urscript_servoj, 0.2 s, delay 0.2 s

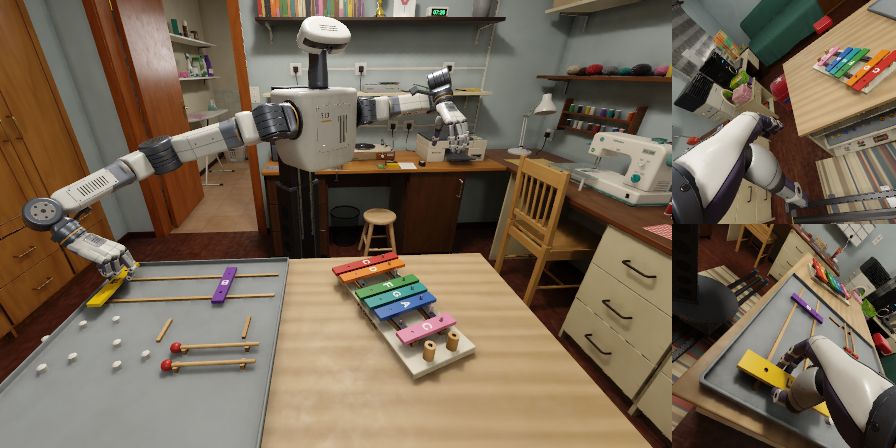R joints 113 125 -116 49 115 -97 -123, 45 -728 41, -1 0 -100, 65 76 0, 26, tips 15 26 124, 23 67 126, 6 67 125, -10 40 61, -21 40 55. L joints 98 68 -76 129 -95 75 -144, 451 200 309, 0 0 -100, -88 48 0, 96, tips 15 12 123, 21 -106 124, 4 -106 125, -13 -107 122, -28 -104 102. Torso joints 709. Base. Camera 935 -762 533, -65 62 -45, 69 72 -1
servoj([1.9788, 2.1736, -2.0220, 0.8579, 2.0100, -1.6947, -2.1400]) # right
rq_move(187) # right
set_thumb([0.015, 0.026, 0.124]) # right
set_index([0.023, 0.067, 0.126]) # right
set_middle([0.006, 0.067, 0.125]) # right
set_ring([-0.010, 0.040, 0.061]) # right
set_little([-0.021, 0.040, 0.055]) # right
servoj([1.7159, 1.1818, -1.3188, 2.2575, -1.6510, 1.3007, -2.5165]) # left
rq_move(0) # left
set_thumb([0.015, 0.012, 0.123]) # left
set_index([0.021, -0.106, 0.124]) # left
set_middle([0.004, -0.106, 0.125]) # left
set_ring([-0.013, -0.107, 0.122]) # left
set_little([-0.028, -0.104, 0.102]) # left
set_torso([0.709])
set_base([0.000, 0.000, 0.0000])

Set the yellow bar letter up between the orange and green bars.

servoj([1.8372, 2.2939, -1.8158, 1.2490, 2.0394, -1.6297, -1.7884]) # right
rq_move(226) # right
set_thumb([0.016, 0.038, 0.121]) # right
set_index([0.023, 0.060, 0.124]) # right
set_middle([0.006, 0.062, 0.123]) # right
set_ring([-0.010, 0.041, 0.057]) # right
set_little([-0.021, 0.041, 0.052]) # right
servoj([1.7156, 1.1818, -1.3190, 2.2566, -1.6510, 1.3003, -2.5173]) # left
set_base([0.000, 0.000, 0.0003])
